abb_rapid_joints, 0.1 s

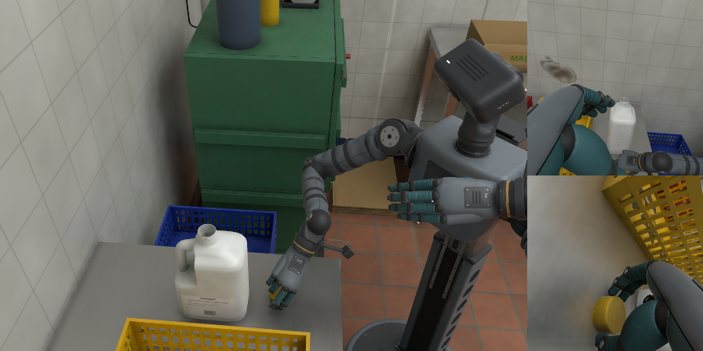R joints 27 45 -42 119 21 -73 11, 462 -181 19, 22 -34 -91, 84 54 0, 48, tips 15 16 124, 23 80 126, 6 79 125, -10 40 66, -21 39 60. L joints 84 39 -16 111 101 -90 61, 343 60 472, -15 -73 -66, -87 41 -26, 96, tips 15 12 123, 21 -106 124, 4 -106 125, -13 -107 122, -28 -104 102. Torso joints 769. Camera 976 388 1073, -48 -59 -65, -77 64 -1
T_ROB_R: MoveAbsJ [27.4,45.2,-42.4,118.6,21.3,-72.8,11.3], vmax, fine, tool0;
T_ROB_R: g_MoveTo 48.2;
T_ROB_R: Set_thumb [15.2,16.1,124.4];
T_ROB_R: Set_index [23.4,79.7,125.5];
T_ROB_R: Set_middle [5.9,79.0,125.5];
T_ROB_R: Set_ring [-9.9,40.1,66.1];
T_ROB_R: Set_little [-21.3,38.8,59.6];
T_ROB_L: MoveAbsJ [84.5,39.2,-15.7,110.8,101.3,-89.8,61.1], vmax, fine, tool0;
T_ROB_L: g_MoveTo 96.0;
T_ROB_L: Set_thumb [15.0,12.0,123.1];
T_ROB_L: Set_index [21.1,-105.6,124.2];
T_ROB_L: Set_middle [4.0,-106.2,125.3];
T_ROB_L: Set_ring [-12.6,-106.9,121.5];
T_ROB_L: Set_little [-28.2,-104.3,102.2];
Set_torso [768.7];

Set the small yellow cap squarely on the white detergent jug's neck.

T_ROB_R: MoveAbsJ [27.2,45.2,-42.4,118.2,21.1,-72.4,11.3], vmax, fine, tool0;
T_ROB_R: g_MoveTo 27.2;
T_ROB_R: Set_thumb [15.2,22.4,124.4];
T_ROB_R: Set_index [23.4,67.9,125.6];
T_ROB_R: Set_middle [5.9,70.7,125.4];
T_ROB_R: Set_ring [-9.9,39.9,66.4];
T_ROB_R: Set_little [-20.7,38.9,59.7];
